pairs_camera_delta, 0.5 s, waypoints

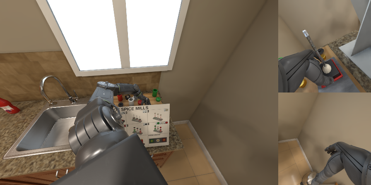R 425 145 56, 0 75 67, 85 -35 40, 81, tips 13 -10 103, 18 89 104, 3 90 105, -11 90 102, -24 88 86. L 61 133 818, 4 93 37, -99 7 -9, 30, tips 13 -10 105, 12 -69 105, 5 -38 53, -8 -35 47, -18 -35 43. Base. Head 58 42. Camera 1618, 0 -75 -67

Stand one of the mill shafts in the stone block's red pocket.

R: position x=+0 y=+0 z=+0 rotation rx=+0.1 ry=-0.1 rz=+0.1 | L: position x=+0 y=+0 z=+0 grip=+2 thumb thumb_x=+0 thumb_y=+2 thumb_z=+0 index index_x=+0 index_y=-1 index_z=+0 middle middle_x=+0 middle_y=+0 middle_z=+0 ring ring_x=+0 ring_y=+0 ring_z=+0 little little_x=+0 little_y=+0 little_z=+0
